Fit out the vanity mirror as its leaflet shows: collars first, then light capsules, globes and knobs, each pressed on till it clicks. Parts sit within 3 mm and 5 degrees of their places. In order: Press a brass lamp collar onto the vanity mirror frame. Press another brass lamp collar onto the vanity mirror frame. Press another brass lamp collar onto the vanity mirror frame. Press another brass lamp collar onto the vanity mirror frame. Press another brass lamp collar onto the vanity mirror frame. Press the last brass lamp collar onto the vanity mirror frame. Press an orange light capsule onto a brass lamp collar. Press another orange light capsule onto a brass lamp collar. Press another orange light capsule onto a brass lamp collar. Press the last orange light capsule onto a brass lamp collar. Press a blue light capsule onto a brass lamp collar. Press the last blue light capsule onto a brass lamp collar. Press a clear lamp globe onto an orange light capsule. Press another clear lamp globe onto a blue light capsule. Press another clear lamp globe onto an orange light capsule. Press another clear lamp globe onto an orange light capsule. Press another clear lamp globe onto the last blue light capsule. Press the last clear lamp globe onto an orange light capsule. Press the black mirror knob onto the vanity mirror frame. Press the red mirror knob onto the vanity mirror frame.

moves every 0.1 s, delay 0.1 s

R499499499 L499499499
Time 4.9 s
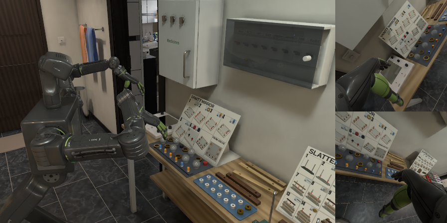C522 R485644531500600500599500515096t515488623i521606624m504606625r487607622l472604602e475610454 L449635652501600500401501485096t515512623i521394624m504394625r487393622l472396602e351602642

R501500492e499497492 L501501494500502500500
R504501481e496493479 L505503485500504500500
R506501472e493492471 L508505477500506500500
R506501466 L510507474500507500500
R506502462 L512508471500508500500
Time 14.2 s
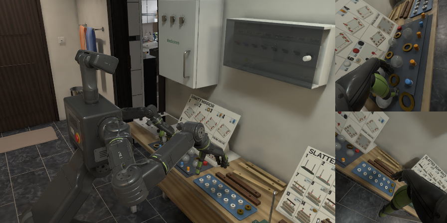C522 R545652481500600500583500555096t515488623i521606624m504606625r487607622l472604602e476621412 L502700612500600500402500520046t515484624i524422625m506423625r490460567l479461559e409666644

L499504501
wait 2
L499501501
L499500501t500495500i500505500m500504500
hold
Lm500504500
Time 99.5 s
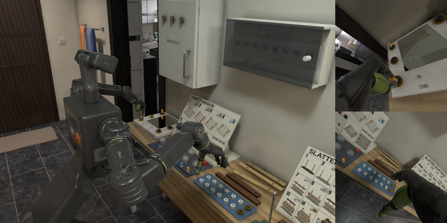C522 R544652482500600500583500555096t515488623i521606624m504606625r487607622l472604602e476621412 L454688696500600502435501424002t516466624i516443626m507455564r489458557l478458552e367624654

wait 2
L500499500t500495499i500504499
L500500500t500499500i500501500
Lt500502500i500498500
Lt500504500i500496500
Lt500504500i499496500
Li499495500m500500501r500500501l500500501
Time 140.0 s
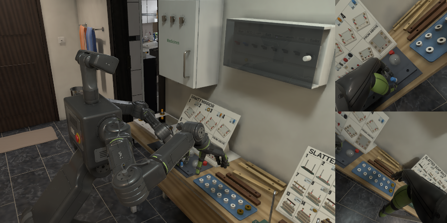C522 R545652481500600500583500555096t515488623i521606624m504606625r487607622l472604602e477621412 L521696557500600500412500453009t515471624i516436626m507457574r490460566l478461560e461644613

Lt500496500i500506500
hold
Lt500496500i501507499
Lt500496500i501507500
Lt500501500i500502500
Lt500496499i500505498m500500499r500500499l500500499
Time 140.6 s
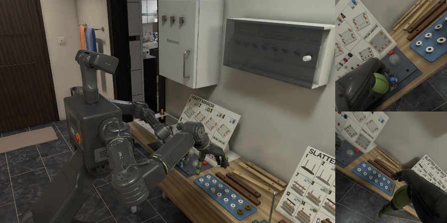C522 R545652481500600500583500555096t515488623i521606624m504606625r487607622l472604602e477621412 L521696557500600500412500453002t515467625i516442627m507457574r490460566l478461560e461644613

Lt500492497i501507496m500500497r500500497l501500497
Lt501491497i501506497
Lt501491498i501507498m500500497r500500497l501500497
L499498501i501508498m500500497r500500497l501500497
L499493501m500500497
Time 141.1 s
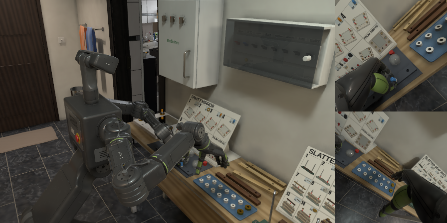C522 R545652481500600500583500555096t515488623i521606624m504606625r487607622l472604602e477621412 L521696557500600500412500453001t515466624i516443625m507457571r490460562l479461556e461644613

L499485501m500500497r500500497l500500498
L499475500e504485501
L499468502m500500497r500499498l500499498e504481503
L498470514
L495478529m500500497r500499498
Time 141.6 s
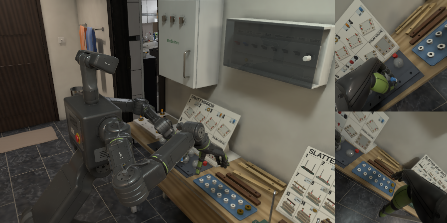C522 R545652481500600500583500555096t515488623i521606624m504606625r487607622l472604602e477621412 L521685558500600500412500453001t515466624i516443626m507456566r490459558l479460553e462638616

L493487543m500499498r499499499l500499499
L492494553
L491498556500499500500e470496539
L491500556m500500499r500499499e469495535
L492500555e467495533
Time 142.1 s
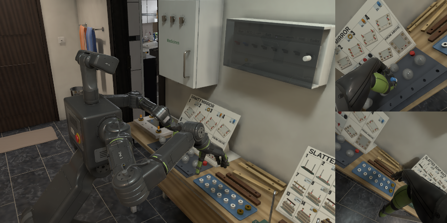C522 R545652482500600500583500556096t515488623i521606624m504606625r487607622l472604602e477621412 L517680583500600500412500452002t515466624i516443626m507455564r490458557l478459552e447635636

L492499555
L491499555
L491499555500499500500
L491499555
L492499556e466493518
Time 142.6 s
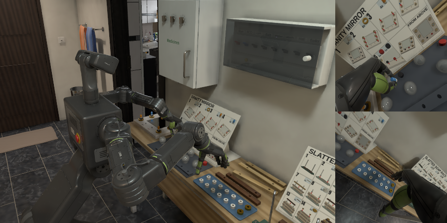C522 R545652482500600500583500555096t515488623i521606624m504606625r487607622l472604602e476621412 L513680613500600500413500451002t515466624i516443626m507455563r490458557l478459552e428634650

L491500556
L492499556
L491500556
L491500555500499500500
L492502551
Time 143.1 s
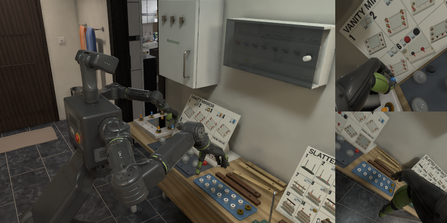C522 R545652481500600500583500555096t515488623i521606624m504606625r487607622l472604602e476621412 L509680644499600500413500451002t515466624i516443626m507455563r490458557l478459552e413632656

L493504546
L495506533e490500502
L497507520e495499501
L498505508
hold
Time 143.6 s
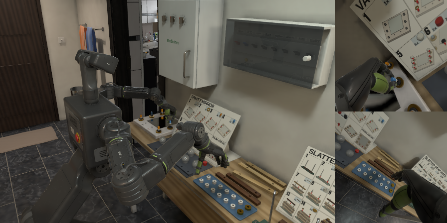C522 R545652482500600500583500555096t515488623i521606624m504606625r487607622l472604602e476621412 L506683662499600500413499451002t515466624i516443626m507455563r490458557l478459552e408632657

L499499500
hold
L499499500500500499500
L499502500500500498500
L499504500500500498500
L499504500
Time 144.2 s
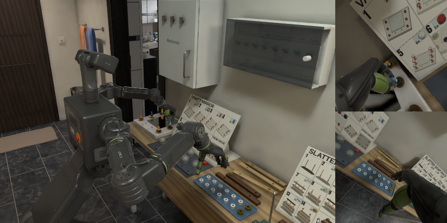C522 R545652481500600500583500555096t515488623i521606624m504606625r487607622l472604602e476621412 L506684662501600500413501451002t515466624i516443626m507455563r490458557l478459552e408633657

L499503500
L499503500
L500502500
L500502500
L499501500
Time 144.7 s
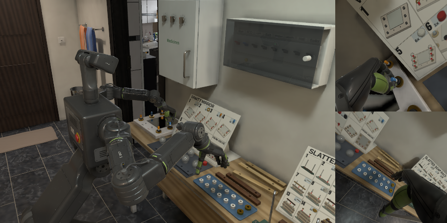C522 R545652481500600500583500555096t515488623i521606624m504606625r487607622l472604602e476621412 L506686662502600500413501451002t515466624i516443626m507455563r490458557l478459552e408634657

hold
hold
hold
L499502500t502492498
L499505500
L499505500
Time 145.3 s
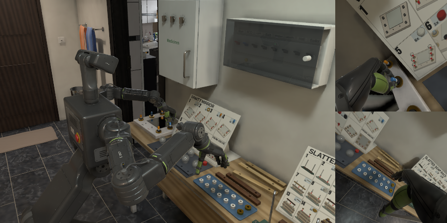C522 R545652481500600500583500555096t515488623i521606624m504606625r487607622l472604602e476621412 L506688662502600500413501451002t516466624i516443626m507455563r490458557l478459552e408634656

L499503500
L499503500
hold
L499500500
L499497500
hold
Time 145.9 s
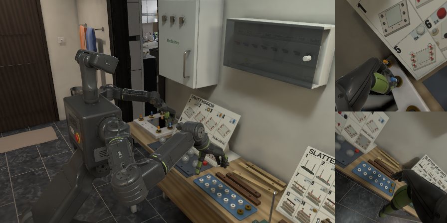C522 R545652481500600500583500555096t515488623i521606624m504606625r487607622l472604602e476621412 L506688662502600500413502451002t516466624i516443626m507455563r490458557l478459552e407634656

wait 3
L500499500t501494498i501506498
L500500500t500498499i500502499
Lt500501500i500499500
Lt500503500i499496500
Lt500504500i499495500
hold
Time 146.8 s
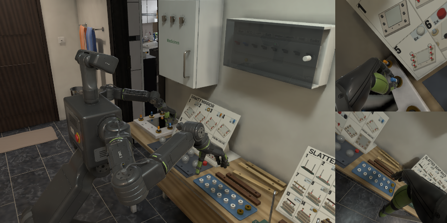C522 R545652481500600500583500555096t515488623i521606624m504606625r487607622l472604602e476621412 L506688662502600500413502451007t515470624i515440625m507455563r490458557l478459552e408634656

Lt500501500i499496500m500500502r500501502l500501502
L499495501i500498500m500503504l500501504
L499488500500500501500m500501507r500501506l500501503
L497481495500498502500t500511500i500489500m499500504r500501504
L495479485500495501500t500516500i500484500m499500503l500500502
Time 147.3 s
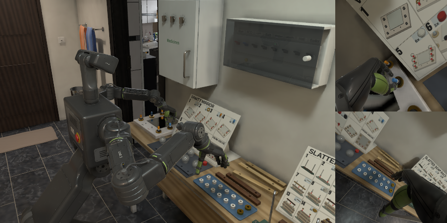C522 R545652482500600500583500555096t515488623i521606624m504606625r487607622l472604602e476621412 L506684661500600500414500450012t515473624i515433626m507457569r490459562l478460555e408633657

L491483472500493500500m500500502r500500502
L486489459500492500500m500500504r500500502e500494501
L483495452500491500500m500499504r500500502l501500502
L483499449500491501500r500500502
L484501451499491501500r500500502
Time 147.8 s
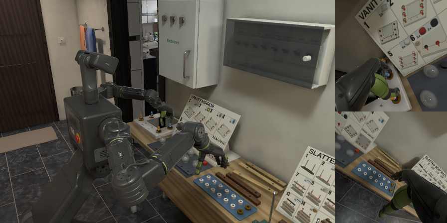C522 R545652481500600500583500555096t515488623i521606624m504606625r487607622l472604602e476621412 L499679639500600501422501437033t515487624i515420626m506457574r490460565l479460558e410631657

L485504455499491501500l500501501
L488506465500491501500
L493508478500492500500
L496507489500494500500
hold
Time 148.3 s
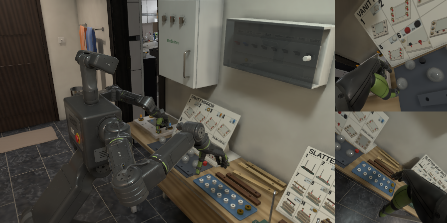C522 R545652481500600500583500555096t515488623i521606624m504606625r487607622l472604602e476621412 L495682623501600501433501426033t515487624i515420626m506456574r490460566l478461559e418635654

L499501500
hold
hold
L499509500
L499519500e499506499
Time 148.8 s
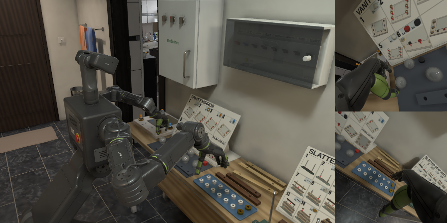C522 R545652481500600500583500556096t515488623i521606624m504606625r487607622l472604602e476621412 L494684623500600501433500426033t515487624i515420626m506456574r490460566l478461559e418636654

L499522501499500500500
L499519501
L499516501
L499513500
L499510500
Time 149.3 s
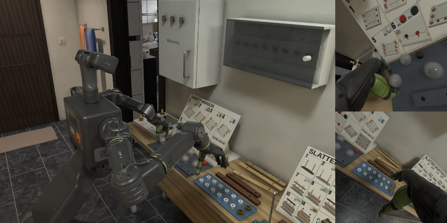C522 R545652481500600500583500555096t515488623i521606624m504606625r487607622l472604602e476621412 L494694623500600500433500425033t515487624i515420626m506456574r490460566l478461559e417640653

L500506500
L500503501
hold
hold
Lt500495500i500505500
hold
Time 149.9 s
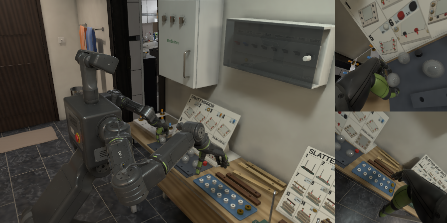C522 R545652481500600500583500555096t515488623i521606624m504606625r487607622l472604602e476621412 L495696623500600500433500426033t515487624i515420626m506456574r490460566l478461559e417641652

L499499500t500495500i500505500
Lt500496500i500506500
Lt500496500
Lt499500500i500502500
Lt500495499i500505499m500500499r500500499
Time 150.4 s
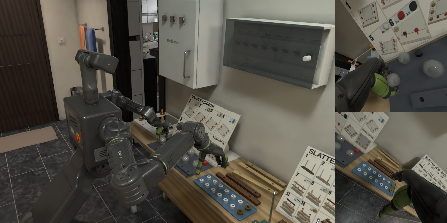C522 R545652481500600500583500555096t515488623i521606624m504606625r487607622l472604602e476621412 L495696623500600500433500426025t515481625i515427626m506456574r490460566l478461559e417641652

Lt501491498i501509498m500500497r500500497l501499498
Lt501488498i501511498
L499499501m500500497r500500497l501499497
Lt501488498i501512497m500500497r500500497
Lm500500497l500500498
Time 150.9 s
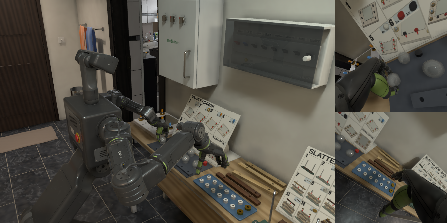C522 R545652481500600500583500555096t515488623i521606624m504606625r487607622l472604602e476621412 L495696623500600500433500426023t515480624i515428625m506456571r490460562l479460556e417641652

Li501512498m500500497r500500497l500500498
L499498501
L499494501m500500497r500499497l500499498
L499487501
L499477502500499500500m500500497r500499498l500499498
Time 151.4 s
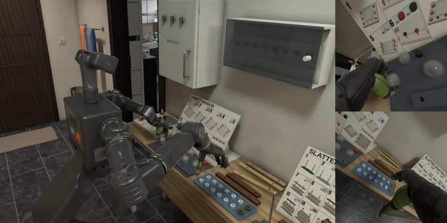C522 R545652481500600500583500555096t515488623i521606624m504606625r487607622l472604602e476621412 L495694623500600500433500425023t515480624i515428626m506456566r490459558l479459553e417640653

L499469505500498500500
L499463513500497500500m500499498r499499498l500499498e498478505
L499463524500496500500
L499472537500496500500
L498484546500496500500
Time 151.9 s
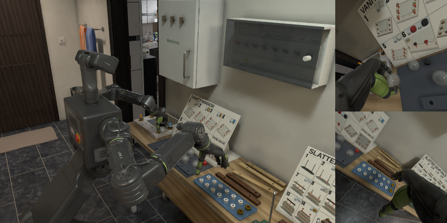C522 R545652481500600500583500555096t515488623i521606624m504606625r487607622l472604602e476621412 L495677631500600500437500422023t515480624i515428626m506455563r490458556l478458551e413631656

L498493551500497500500
L498498553500497500500
L498499554500496500500
L498499554501496500500e488497502
L498499553501496499500e489495502
